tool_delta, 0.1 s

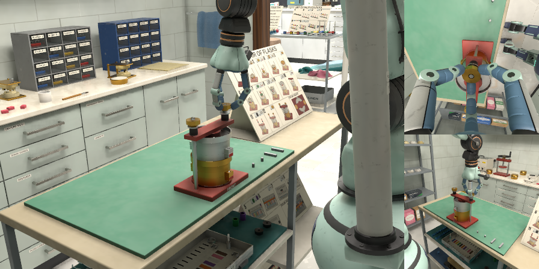R 47 289 1086, -13 99 3, 43 8 -90, 28, tips 0 -22 146, 19 10 145, -20 11 146. Base. Camera 499, -1 32 95, 100 4 0

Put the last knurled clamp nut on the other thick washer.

R501500500500501500485t500509497i490493495m511494495 B500500500
